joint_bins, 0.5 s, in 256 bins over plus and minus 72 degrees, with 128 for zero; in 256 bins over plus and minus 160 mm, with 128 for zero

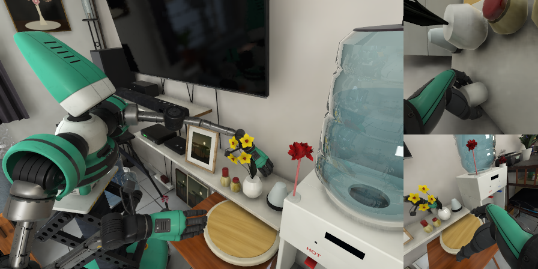R joints -7 34 21 137 65 -58 39, 455 -210 190, 23 75 -62, 97 -19 13, 96, tips 15 -12 123, 21 106 124, 4 106 125, -13 107 122, -28 104 102. L joints 93 14 -111 27 111 -35 -68, 777 215 34, 39 43 -81, -45 86 24, 62, tips 15 -5 125, 21 -86 126, 4 -79 125, -12 -80 122, -27 -79 109. Torso joints 187. Camera 569 -668 689, -8 89 -45, 100 6 -8

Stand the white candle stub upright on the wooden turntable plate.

128 128 128 128 128 128 128 255 128 128 128 128 128 128 128 128 128 128 128 128 128 128 128 128 128 128 128 128 128 128 142 128 125 128 128 134 128 128 127 128 128 134 128 128 135 128 128
